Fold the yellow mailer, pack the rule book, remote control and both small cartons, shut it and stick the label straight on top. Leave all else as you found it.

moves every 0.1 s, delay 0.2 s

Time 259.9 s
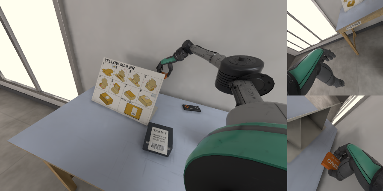C534 R542568422506599515408500540043t515516624i522574626m504574625r487572621l473568609e572523326 L376585193499600509516509402083t514502624i521404625m504404625r488404621l472403606e438590143 E460526

R500498500500500500500 L500499500
hold
B499503498
B498510492
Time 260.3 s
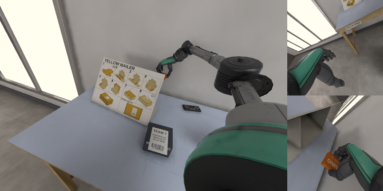C534 R542568422506599515408500540043t515516624i522574626m504574625r487572621l473568609e573523326 L376585192499600509516509402083t514502624i521404625m504404625r488404621l472403606e439590143 E460526

B496518484
B494526477
B493534471
B492541465
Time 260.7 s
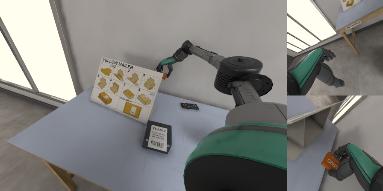C534 R542569422506599514409500540043t515516624i522574626m504574625r487572621l473568609e572523327 L376585192499600508516509402083t514502624i521404625m504404625r488404621l472403606e440590143 E460526

B491547460
B490551456
B490555453
B489557451
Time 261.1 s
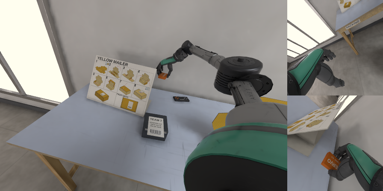C534 R542568422506599514408500540043t515516624i522574626m504574625r487572621l473568609e572523329 L376585192499600509516509402083t514502624i521404625m504404625r488404621l472403606e441590144 E460526

B489558450
B489557451
B490555453
B490552455
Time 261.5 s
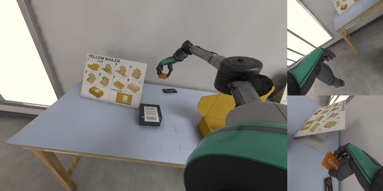C534 R542568422506599515408499540043t514517624i522574626m504574626r487571621l473568609e572524330 L376585192499600509516509402083t514502624i521404625m504404625r488404621l472403606e441590144 E460526

Rt505545483r501497500 B491547459
B492541464
B493535470
B494528476
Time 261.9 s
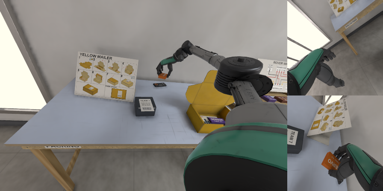C534 R542568422506599515408500540043t515517624i522574626m504574626r488571621l473568609e573524329 L376586193499600509516509402083t514502624i521404625m504404625r488404621l472403606e441590144 E460526

B496519484
B498510491
R501502502499500500500
hold
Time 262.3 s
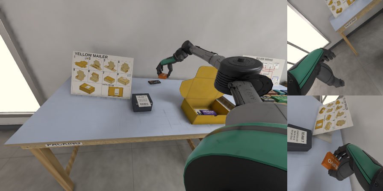C534 R542568422506599515408500540043t515517624i522574626m505574626r488571621l473568609e573524327 L376586193499600509516509402083t514502624i521404625m504404625r488404621l472403606e439590144 E460526

hold
hold
hold
R502500487500504500500
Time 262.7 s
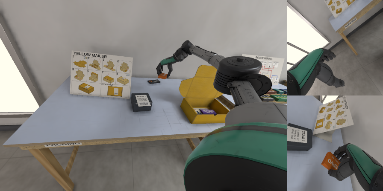C534 R542568422506599514408500540043t515517624i522574626m505574626r488571621l473568609e572523326 L376585192499600509516509402083t514502624i521404625m504404625r488404621l472403606e438590143 E460526

R504502474500507500500
R504503465500508501500
R503503460500509501500
R502504451500511501500
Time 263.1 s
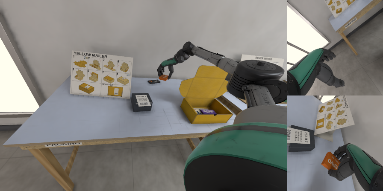C534 R543569415507599514411500546043t515517624i522574626m505574626r488571621l473568609e582524321 L376585192499600509516509402083t514502624i521404625m504404625r488404621l472403606e439590143 E460526

R501505443500513501500
R503504440500515501500e526562463
R506504440500516500500t506545483m500484494r500497500e518550463
R508504441499516500500
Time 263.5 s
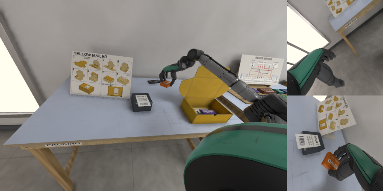C534 R543571394507599514420498560043t515517624i522574626m505574626r488571621l473568609e600542308 L376585192499600509516509402083t514502624i521404625m504404625r488404621l472403606e438590143 E460526

R515506447499517500500
R531510458499520501500
R547512475499521501500
R556513495498519500500e504516471
